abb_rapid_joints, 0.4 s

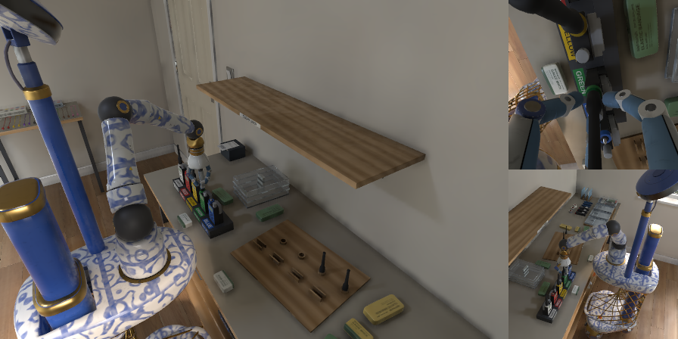R joints -85 38 -55 106 37 56 56, 386 303 173, 1 0 -100, 73 -68 1, 27, tips 0 -22 146, 18 11 146, -18 11 147. Torso joints 526. Base. Camera -4 -787 915, 44 73 -51, 85 -53 -2
MoveAbsJ [-84.5,37.9,-55.4,106.1,37.0,56.1,56.2], vmax, fine, tool0;
g_MoveTo 26.6;
Set_thumb [0.0,-21.8,146.3];
Set_index [18.3,10.7,146.1];
Set_middle [-18.1,10.5,146.6];
Set_torso [526.4];
Set_base [0.0,0.0,0.0];

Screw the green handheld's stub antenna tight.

MoveAbsJ [-75.8,32.4,-42.4,105.9,26.5,52.1,8.3], vmax, fine, tool0;
g_MoveTo 27.0;
Set_thumb [0.0,-21.7,145.9];
Set_index [18.3,10.8,146.1];
Set_middle [-18.3,10.6,146.3];
Set_base [-0.1,-0.1,0.0];
